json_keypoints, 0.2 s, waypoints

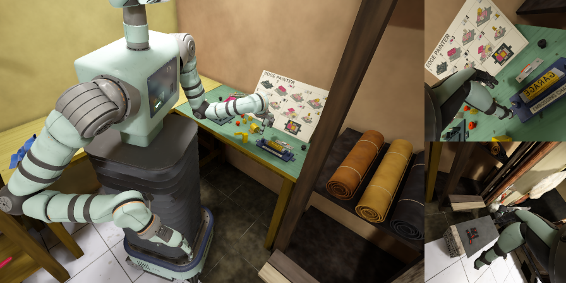R 242 -322 65, 0 0 -100, 100 0 0, 81, tips 13 -10 103, 18 89 104, 3 90 105. L 419 317 86, 0 -1 -100, -39 -92 1, 60, tips 13 -2 106, 20 -74 106, 5 -74 105. Base. Camera 439 -581 725, -23 73 -64, 95 30 0
{"right": {"points": [242.5, -321.9, 184.9, 191.6, -321.7, 65.2, 292.2, -321.7, 64.7], "thumb": [12.6, -10.3, 103.3], "index": [17.8, 89.0, 104.3], "middle": [3.4, 89.6, 105.3]}, "left": {"points": [419.2, 318.2, 206.1, 403.3, 280.6, 86.5, 434.1, 354.1, 85.8], "thumb": [12.9, -1.5, 105.6], "index": [19.9, -73.8, 105.5], "middle": [5.4, -73.8, 105.1]}, "base": [0.0, 0.0, 0.000]}

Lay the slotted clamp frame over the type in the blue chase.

{"right": {"points": [242.1, -321.3, 185.2, 191.3, -321.3, 65.4, 291.9, -321.3, 65.1]}, "left": {"points": [384.9, 355.2, 210.8, 371.6, 318.4, 90.8, 396.7, 392.5, 90.8], "thumb": [12.9, -0.5, 105.6], "index": [19.9, -71.8, 105.5], "middle": [5.4, -71.9, 105.1]}}
